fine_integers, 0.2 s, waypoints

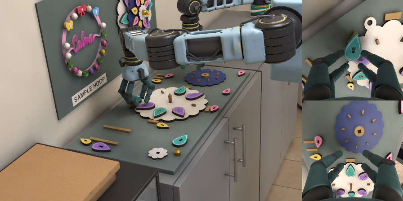R 468 -180 96, 0 0 -100, -100 1 0, 45, tips 19 -30 131, 19 31 131, -19 30 131, -19 -30 132. L 563 77 59, 0 1 -100, -49 -87 -1, 37, tips 18 26 131, 19 -26 131, -19 -16 130, -19 21 130. Base. Camera -179 1299 747, 44 -78 -44, -89 -45 -9
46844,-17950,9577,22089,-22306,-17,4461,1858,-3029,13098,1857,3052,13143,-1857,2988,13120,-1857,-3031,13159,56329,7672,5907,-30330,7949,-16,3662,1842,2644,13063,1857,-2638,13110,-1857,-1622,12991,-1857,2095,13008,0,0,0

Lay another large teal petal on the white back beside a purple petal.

46838,-17948,9576,22089,-22305,-4,4424,1858,-3036,13096,1857,3014,13138,-1857,2939,13133,-1857,-2996,13155,54488,1767,5642,-31387,-439,4,2196,1841,2307,13008,1857,-2098,13021,-1857,-1629,12982,-1857,2092,13028,-25,25,3
